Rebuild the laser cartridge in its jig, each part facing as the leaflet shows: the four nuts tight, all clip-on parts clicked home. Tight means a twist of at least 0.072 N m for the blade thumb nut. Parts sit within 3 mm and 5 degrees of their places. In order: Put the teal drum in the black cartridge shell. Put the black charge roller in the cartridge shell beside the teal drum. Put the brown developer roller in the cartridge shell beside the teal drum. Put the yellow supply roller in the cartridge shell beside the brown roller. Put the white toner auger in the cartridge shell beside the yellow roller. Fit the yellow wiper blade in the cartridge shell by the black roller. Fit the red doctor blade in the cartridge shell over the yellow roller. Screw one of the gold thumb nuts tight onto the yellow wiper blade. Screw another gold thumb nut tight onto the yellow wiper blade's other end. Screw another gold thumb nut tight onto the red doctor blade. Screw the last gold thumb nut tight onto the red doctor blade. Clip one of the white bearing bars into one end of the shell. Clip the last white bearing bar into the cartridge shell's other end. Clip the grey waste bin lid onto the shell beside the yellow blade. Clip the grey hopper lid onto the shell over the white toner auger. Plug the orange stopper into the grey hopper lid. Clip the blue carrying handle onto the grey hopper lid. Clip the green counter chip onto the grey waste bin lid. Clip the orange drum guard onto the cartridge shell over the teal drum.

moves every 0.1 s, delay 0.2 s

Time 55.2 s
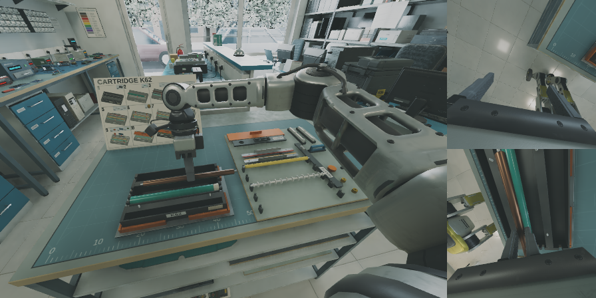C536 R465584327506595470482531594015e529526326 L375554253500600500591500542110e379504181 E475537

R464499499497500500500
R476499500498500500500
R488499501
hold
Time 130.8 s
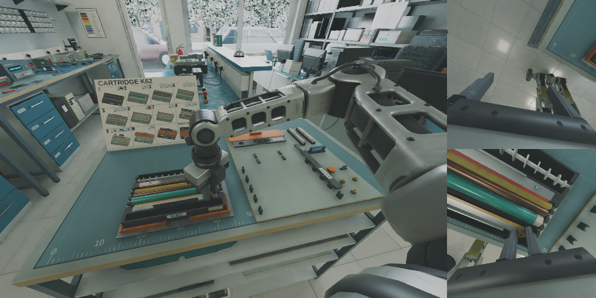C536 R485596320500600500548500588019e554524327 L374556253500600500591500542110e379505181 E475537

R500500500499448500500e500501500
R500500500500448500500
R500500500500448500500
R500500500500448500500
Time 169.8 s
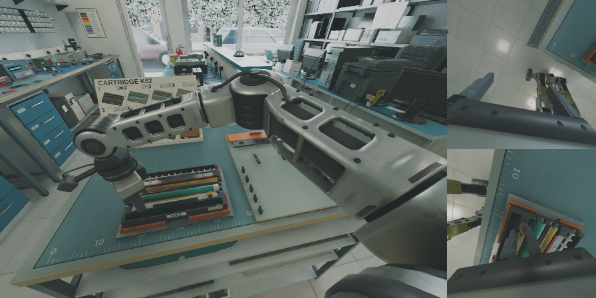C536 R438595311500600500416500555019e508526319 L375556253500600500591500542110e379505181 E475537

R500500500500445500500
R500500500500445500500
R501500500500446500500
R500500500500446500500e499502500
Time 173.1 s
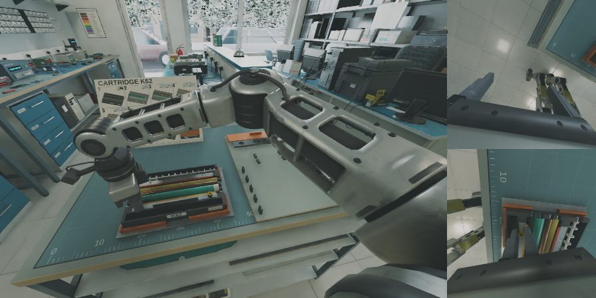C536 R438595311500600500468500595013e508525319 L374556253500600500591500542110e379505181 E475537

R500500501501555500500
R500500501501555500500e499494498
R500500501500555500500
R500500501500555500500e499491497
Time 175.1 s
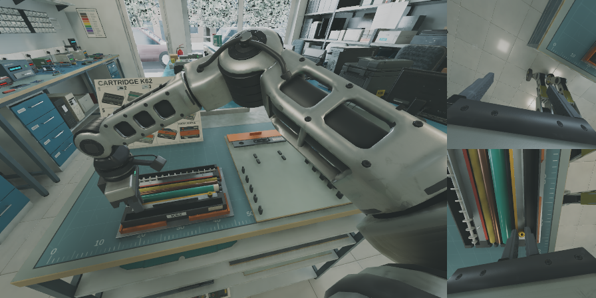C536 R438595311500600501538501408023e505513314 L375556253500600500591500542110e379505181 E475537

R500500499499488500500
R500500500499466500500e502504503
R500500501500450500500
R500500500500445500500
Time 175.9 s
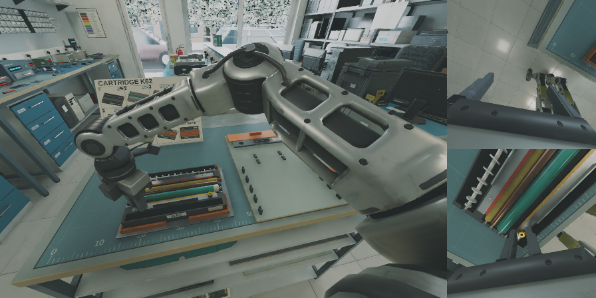C536 R438595311500600500598500478019e506517316 L375556253500600500591500542110e379505181 E475537

R500500500500445500500
R500500500501445500500e501505502
R500500500500445500500
R500500500500445499500
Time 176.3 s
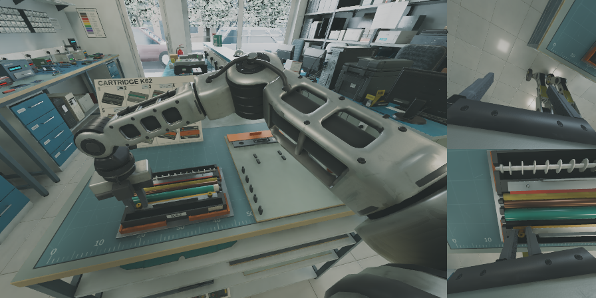C536 R438595311500600500582500557019e507521318 L374556253500600500591500542110e379505181 E475537

R500501500500446500500e500505501
R500500500500445500500
R500499500501445500500
R500500500500445500500e500504501
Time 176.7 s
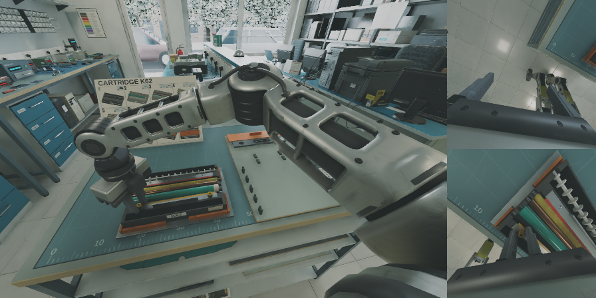C536 R438595311500600500514500599019e508523318 L375556253500600500591500542110e379505181 E475537

R500501500500445499500
R500500500500445500500
R500500499500445500500e501504501
R500500500500445500500
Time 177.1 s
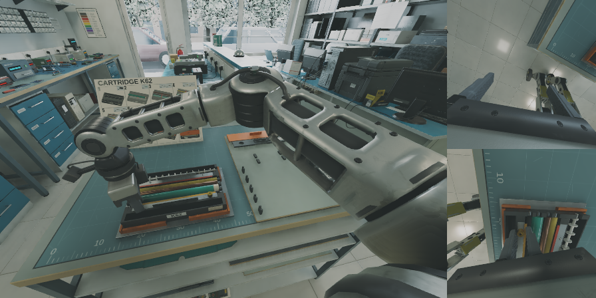C536 R438595311500600500436500577019e508526319 L374556253500600500591500542110e379505181 E475537

R500500500500445500500
R500500501500446500500e502503501
R500500500500446500500
R500500500500445500500
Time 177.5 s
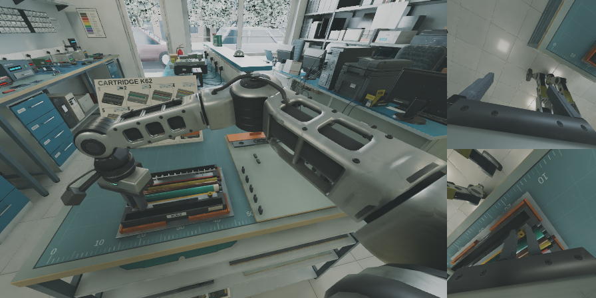C536 R438595311500600500400500505019e509528319 L375556253500600500591500542110e379505181 E475537

R500500500500445500500e499501500
R500500500500445500500
R500500500500445500500
R501501500500445500500
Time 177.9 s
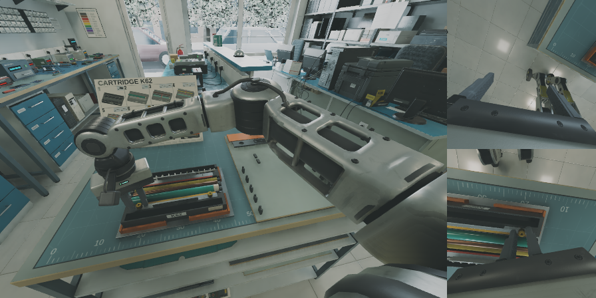C536 R438595311500600500428500431019e509529319 L374556253500600500591500542110e379505181 E475537

R500500500500457500500e500501500
R500500500500479500500
hold
hold
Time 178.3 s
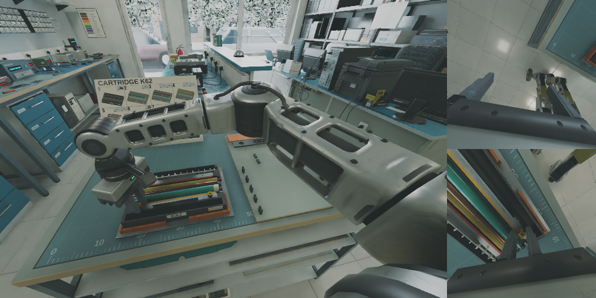C536 R438595311500600500489500401019e509530320 L375556253500600500591500542110e379505181 E475537

hold
R500500500500500500481
hold
hold
hold
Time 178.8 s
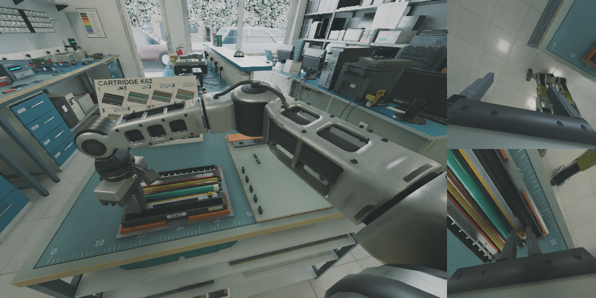C536 R438595311500600500491500400013e509530320 L375556253500600500591500542110e379505181 E475537

R500500501500513500500
R500500501500535500500
R500500501501550500500e499495499
R500500501501555500500
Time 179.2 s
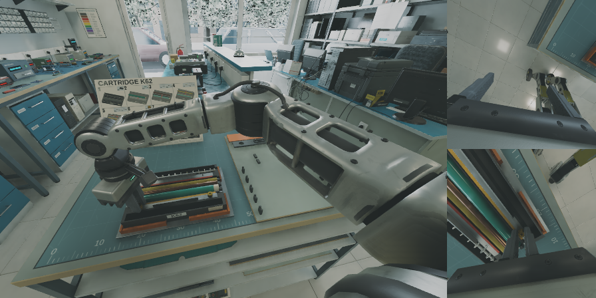C536 R438595311500600500467500405013e509530320 L375556253500600500591500542110e379505181 E475537

R500500501500555500500
R500500501500555500500e499495499
R500500501500555500500
R500500501501555500500
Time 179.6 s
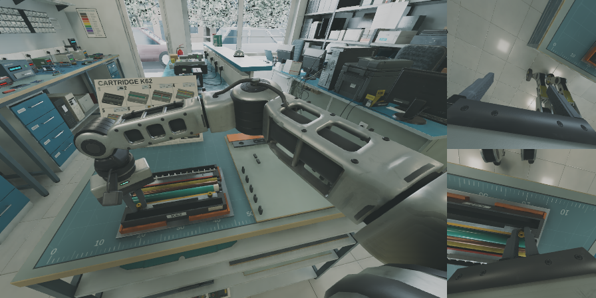C536 R438595311500600500409500460013e509528319 L375556253500600500591500542110e379505181 E475537

R500500501501555500500e499495499
R500500501500555500500
R500500501500555500500
R500500501500555500500e500495499
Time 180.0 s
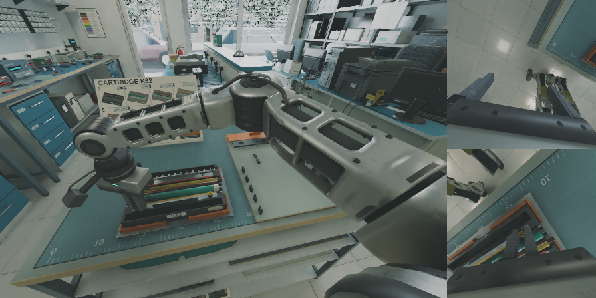C536 R438595311500600500408500540013e508527319 L374556253500600500591500542110e379505181 E475537

R500500501500555500500
R500500501500555500500e498492498
R500500501500555500500
R500500501500555500500
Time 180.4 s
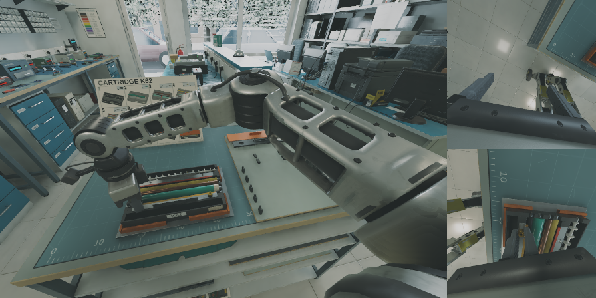C536 R438595311500600500467500595013e508524319 L375556253500600500591500542110e379505181 E475537

R500500501500555500500e499493498
R500500501500555500500
R500500501500555500500
R500500501500556500500e498494498
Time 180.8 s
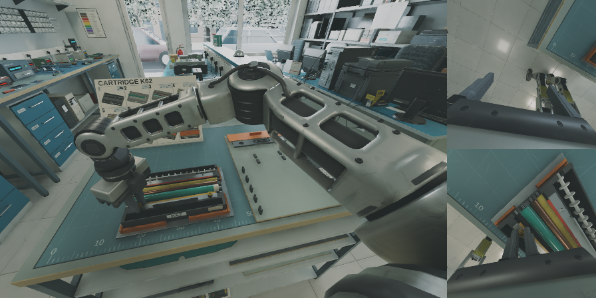C536 R438595311500600500547500588013e507522318 L375556253500600500591500542110e379505181 E475537

R500500501500556500500
R501500500500555500500e498491497
R501500500500555500500
R500500500500556500500
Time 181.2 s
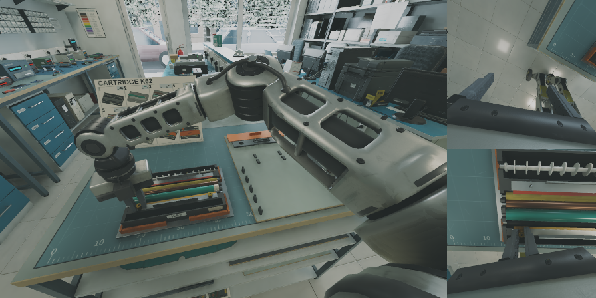C536 R438596311500600500597500525013e507519317 L375556253500600500591500542110e379505181 E475537

R500500500500556500500e496490495
R500500500500556500500
R500500499500555500500
R499500500500555500500
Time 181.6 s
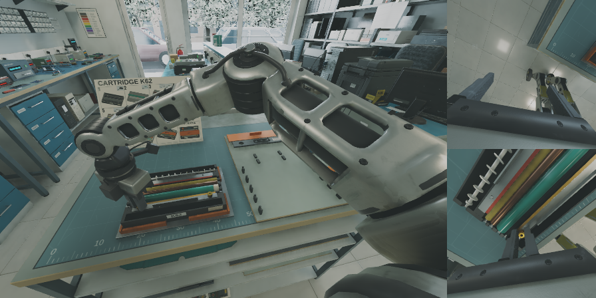C536 R438596311500600500578500437014e506515315 L375556253500600500591500542110e379505181 E475537

R499500501500543500500e497492495
R499500501500521501500
hold
R499500501501501500500
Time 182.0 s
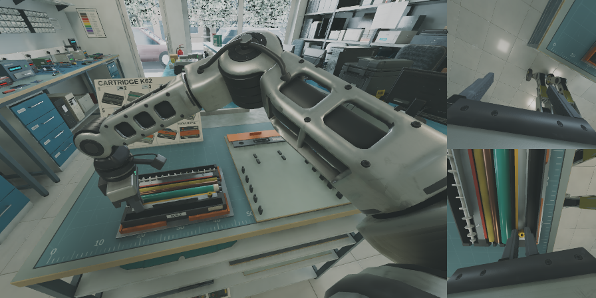C535 R438595311500600500539500408013e505513314 L375556253500600500591500542110e379505181 E475537

hold
hold
R499500501500500500510
R499500501500500500507
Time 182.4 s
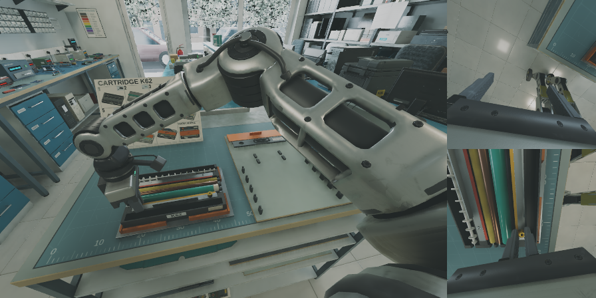C536 R438595311500600500538500408013e504513314 L374556253500600500591500542110e379505181 E475537

hold
hold
R502494500
R506484500
